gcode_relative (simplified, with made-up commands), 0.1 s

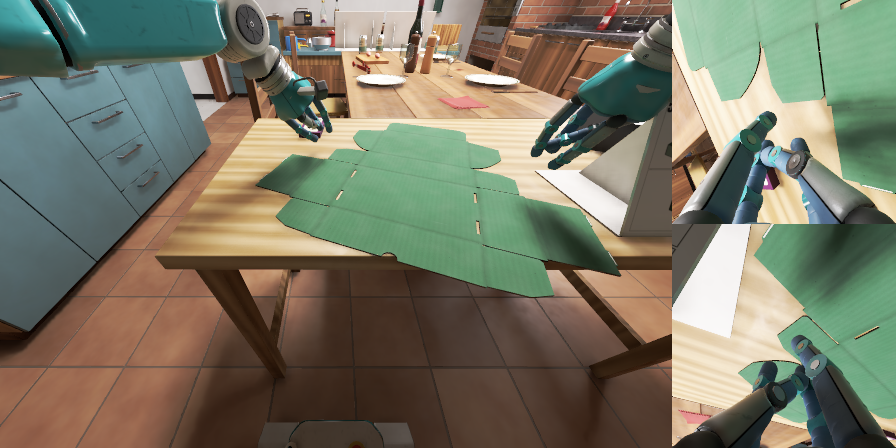R 496 -351 855, 29 1 -96, 37 92 12, 0, tips 0 19 114, 18 0 131, 0 24 131, -18 0 131. L 659 38 826, 37 -49 -79, -93 -22 -30, 0, tips 0 -17 114, 18 0 130, 0 -22 131, -18 0 130. Base. Head 0 43. Camera 160 0 1011, 73 0 -68, 0 -100 0

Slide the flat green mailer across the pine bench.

T1 G91 G1 X6.1 Y-7.3 Z-13.2 A0.3 B-0.9 C-1.2 S0.0
